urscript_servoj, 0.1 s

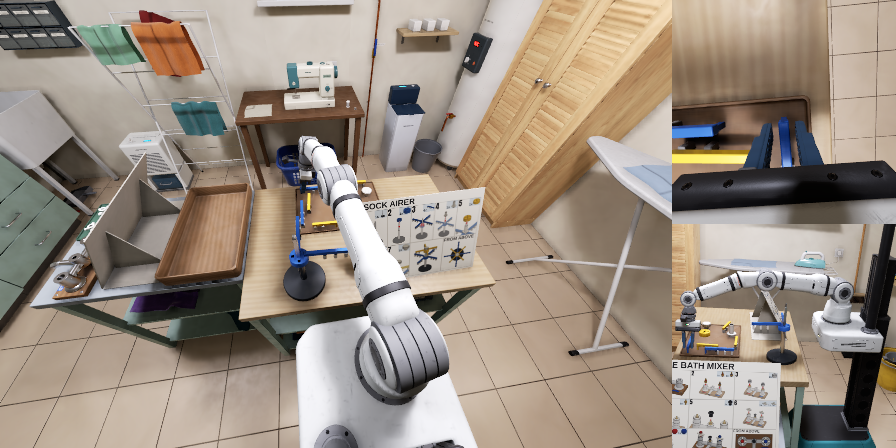R joints -9 77 34 13 68 95, 809 168 40, 0 21 -98, 100 -1 0, 26. Torso joints 530. Base. Head -9 51. Camera -1 138 756, 62 -10 -78, -16 -99 0
servoj([-0.1603, 1.3455, 0.5852, 0.2258, 1.1830, 1.6624])
rq_move(195)
set_torso([0.530])
set_base([0.000, 0.000, 0.0000])
set_head([-0.1572, 0.8911])

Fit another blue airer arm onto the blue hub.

servoj([-0.1603, 1.3484, 0.5792, 0.2262, 1.1852, 1.6628])
set_head([-0.1550, 0.8907])
